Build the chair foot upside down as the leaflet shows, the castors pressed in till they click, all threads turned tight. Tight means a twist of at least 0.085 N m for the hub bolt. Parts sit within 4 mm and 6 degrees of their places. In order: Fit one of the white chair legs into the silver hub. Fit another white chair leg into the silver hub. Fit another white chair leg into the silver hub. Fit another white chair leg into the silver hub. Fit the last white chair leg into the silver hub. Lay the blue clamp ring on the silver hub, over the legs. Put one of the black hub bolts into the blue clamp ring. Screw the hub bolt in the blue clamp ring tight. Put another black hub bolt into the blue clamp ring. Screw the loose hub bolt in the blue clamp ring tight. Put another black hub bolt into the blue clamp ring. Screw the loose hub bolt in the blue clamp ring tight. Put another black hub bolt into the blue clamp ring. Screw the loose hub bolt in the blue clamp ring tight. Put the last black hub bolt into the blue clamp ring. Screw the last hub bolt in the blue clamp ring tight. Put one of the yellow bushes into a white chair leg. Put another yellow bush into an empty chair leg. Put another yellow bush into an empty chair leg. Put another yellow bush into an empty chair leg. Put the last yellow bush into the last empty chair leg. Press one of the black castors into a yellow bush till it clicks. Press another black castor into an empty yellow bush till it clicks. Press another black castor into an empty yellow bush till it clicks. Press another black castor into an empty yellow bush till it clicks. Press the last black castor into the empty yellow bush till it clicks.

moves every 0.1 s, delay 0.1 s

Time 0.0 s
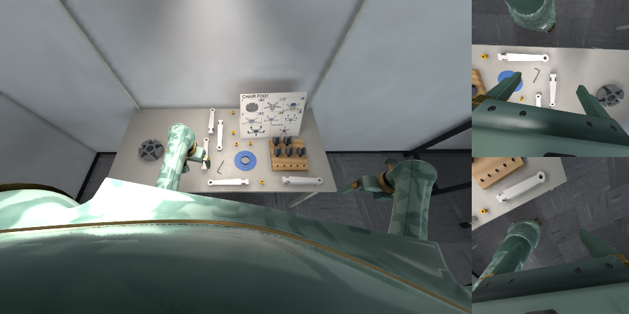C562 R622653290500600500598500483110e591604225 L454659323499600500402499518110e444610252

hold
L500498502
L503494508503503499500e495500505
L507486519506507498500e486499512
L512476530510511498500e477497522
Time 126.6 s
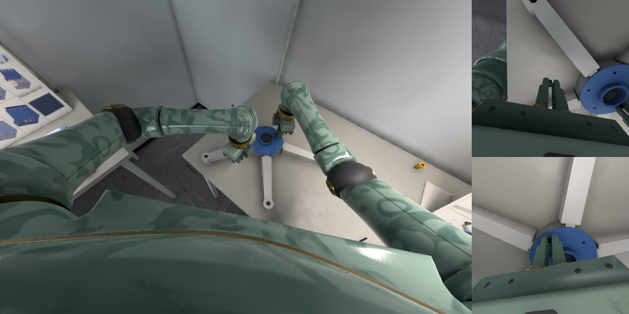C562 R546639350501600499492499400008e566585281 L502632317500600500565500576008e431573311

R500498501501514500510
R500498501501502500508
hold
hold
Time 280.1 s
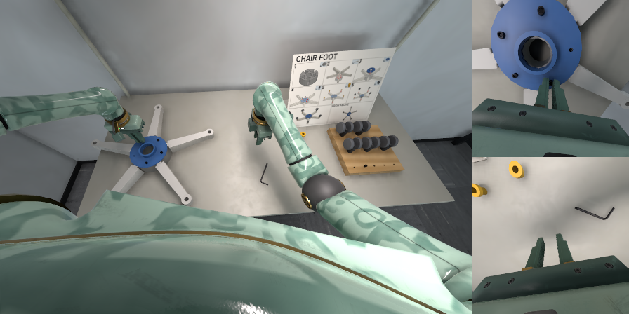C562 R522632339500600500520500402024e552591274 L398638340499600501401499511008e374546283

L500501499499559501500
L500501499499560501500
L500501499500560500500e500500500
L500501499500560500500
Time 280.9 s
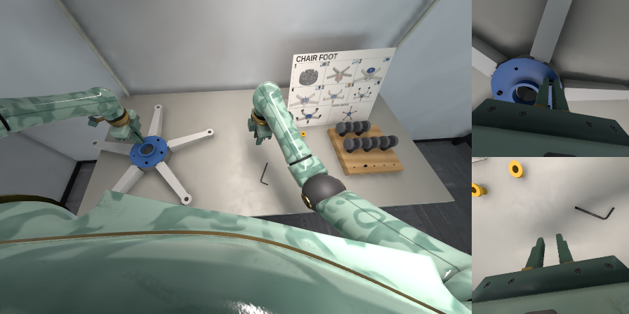C562 R522632339500600500520500402024e552591274 L398638340499600500524500597008e374547283

L500501498499559500500e500498501
L500501499499558500500
L500501499500559500500
L500501499500559500500
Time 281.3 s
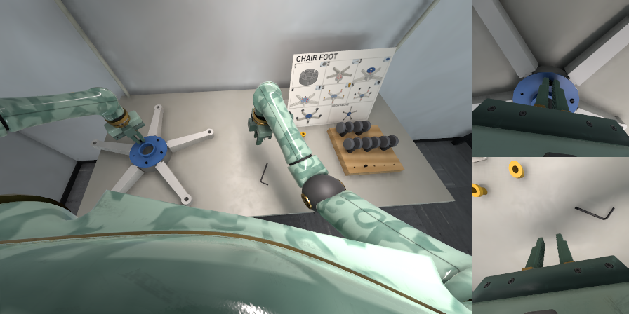C562 R522632339500600500520501402024e552591274 L398638340499600500583501555008e374546283

L500501499500559500500
L499501499500559500500
L499501499500555500500
L500501499500535500500
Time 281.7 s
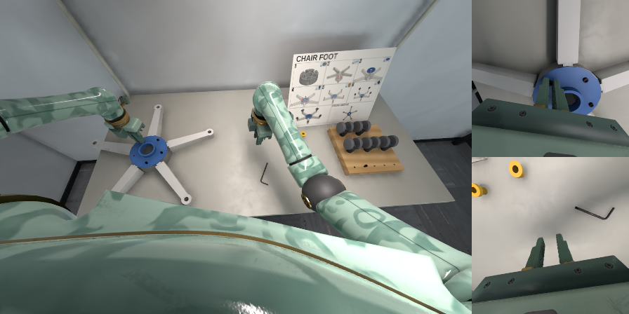C562 R522632339500600500520501402024e552591274 L398638340500600500593500464008e374547282

L500500499500514501510
L500500499500503501508
hold
hold
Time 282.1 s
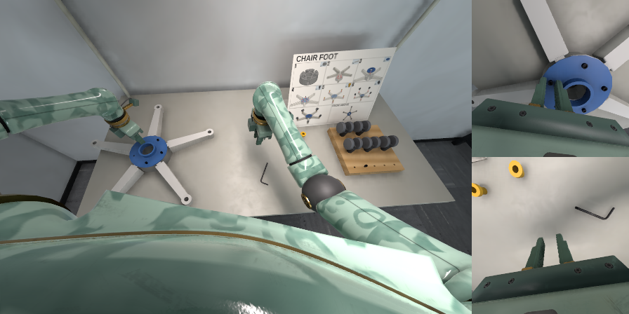C562 R522632339500600500520500402024e552591274 L398638340499600500584501445016e374547282

L500500500500496500500
L500499500500476499500
L501498500500454499500e501497503
L501498500500441500500
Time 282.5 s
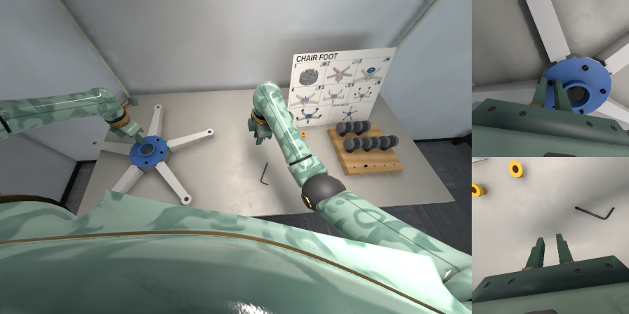C562 R522632339500600500520500402024e552591274 L398638340499600500594500466016e374547282

L500499500500439500500
L500500499500440500500
L500500500500439500500
L500500500500439500500
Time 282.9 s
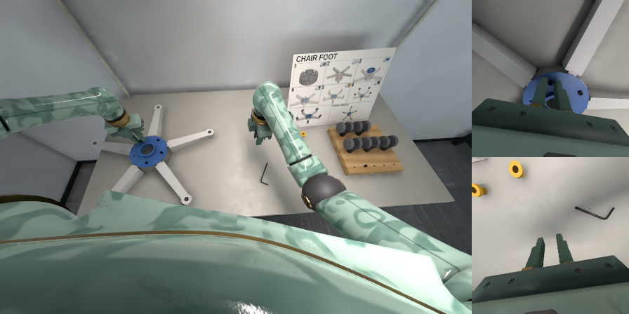C562 R522632339500600500520500402024e552591274 L398638340499600500586500551016e374547282

L500499500500439500500
L500499499500440500500e500498501
L500499499500440500500
L500499500500439500500
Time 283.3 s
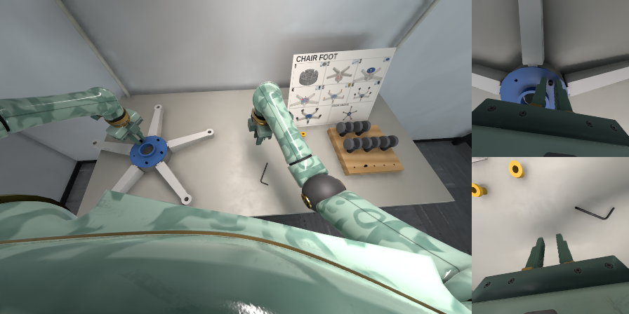C562 R522632339500600500520500402024e552591274 L398638340499600500516500599016e374546283

L500500500500439500500
L500500500500440500500
L500500499500439500500e501497503
L500499499500439500500
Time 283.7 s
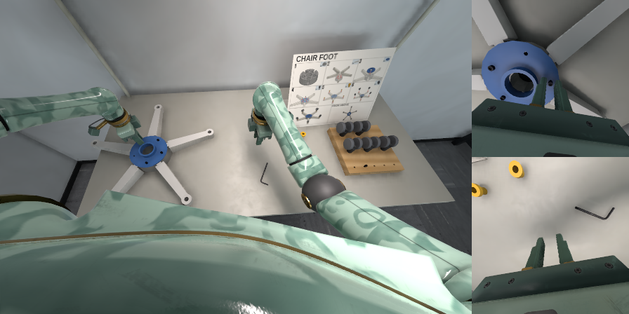C562 R522632339500600500520500402024e552591274 L398638340499600500434499575016e374546283

L501499500500439500500
L500500499500439500500
L500500499500440499500
L500499500501439499500
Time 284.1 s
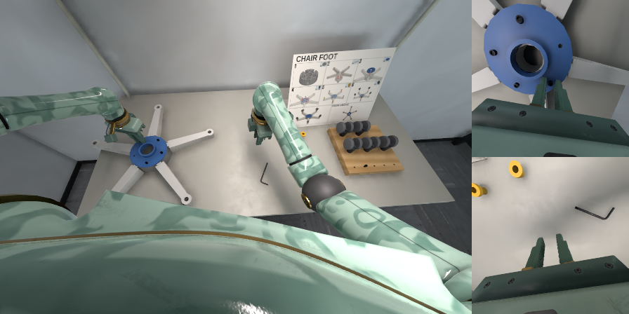C562 R522632339500600500520500402024e552591274 L398638340499600500400499507016e375546283

L500499500500439500500
L500499500500440500500
L500500500500440500500e501496503
L500500499500439500500
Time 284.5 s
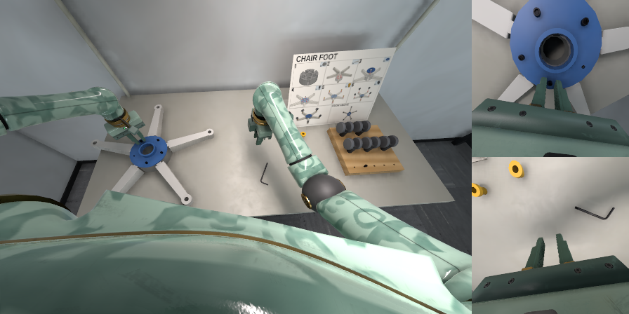C562 R522632339500600500520500402024e552591274 L398638340499600500439499421016e375545284

L501499500500439500500
L500499499500440500500
L500499500501443500500
L500500499501464500500
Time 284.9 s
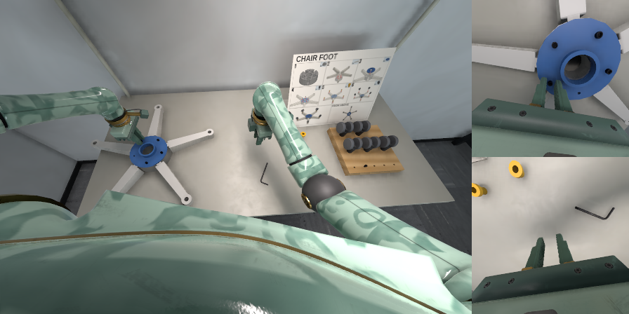C562 R522632339500600500520500402024e552591274 L398638340499600500522500402016e375545284

L500500499500486500500
hold
hold
L501499500500500500484
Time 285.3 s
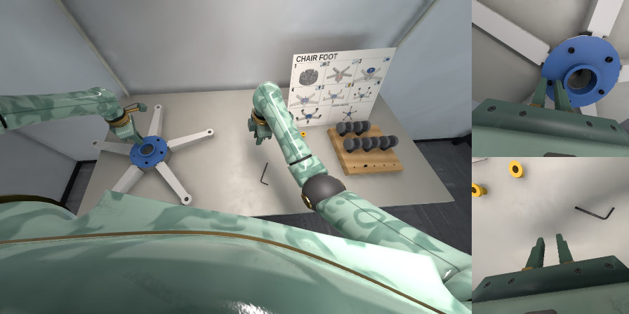C562 R522632339500600500520500402024e552591274 L398638340499600500543500410016e375545284

hold
hold
hold
L500499499500504500500
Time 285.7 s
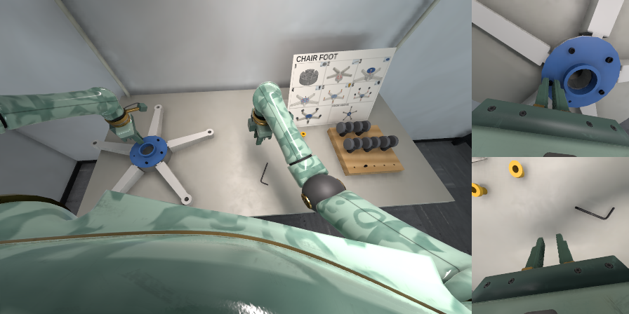C562 R522632339500600500520500402024e552591274 L398638340499600500543500410009e375545284

L500499499500525500500
L500499499500547500500
L500499499500558500500
L500499499500561500500
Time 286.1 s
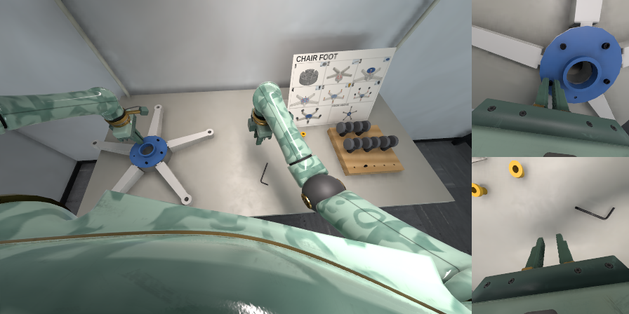C562 R522632339500600500520500402024e552591274 L398638340499600500511500401009e375545283

L500499499500561500500
L500499499500561500500e500498501
L500499499500561500500
L500499499500561501500
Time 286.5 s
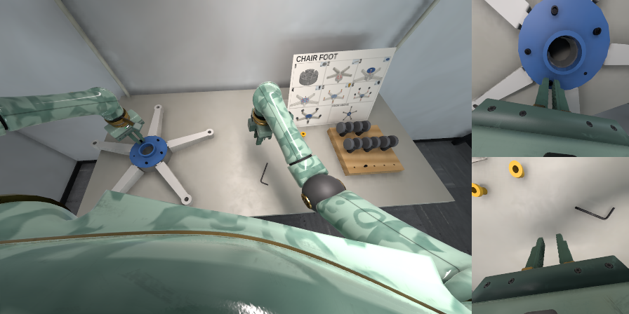C562 R522632339500600500520500402024e552591274 L398638340500600500422500437009e374545283

L500499499500561501500
L500499499499560500500
L500499499499560501500
L500499499500560501500
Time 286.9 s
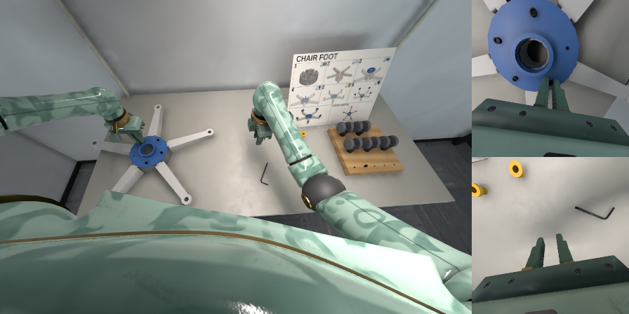C562 R522632339500600500520500402024e552591274 L398638340500600500400500510009e375546283

L500499499500561500500
L500499499500561500500e500498501
L500500499500560500500
L499500499500560501500
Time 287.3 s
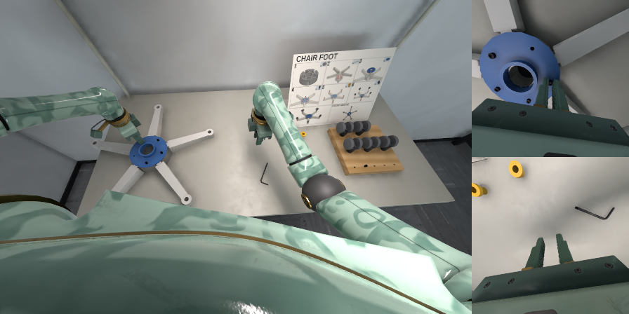C562 R522632339500600500520500402024e552591274 L398638340500600500444500583009e375546283

L499499499500561501500
L499499499500561500500
L499499499500561500500
L499499499500560501500
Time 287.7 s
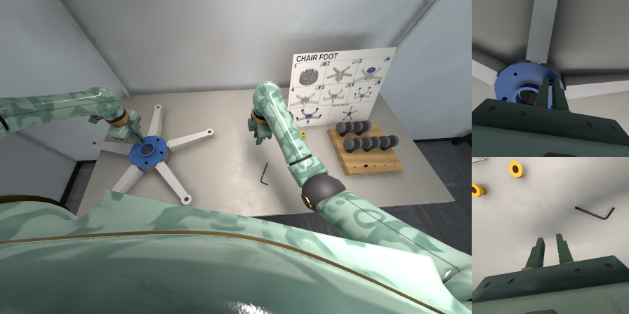C562 R522632339500600500520500402024e552591274 L398638340500600500539500592009e374546282

L500500500500560501500
L500500500500561500500e501498502
L500499500500561500500
L500499500500561500500
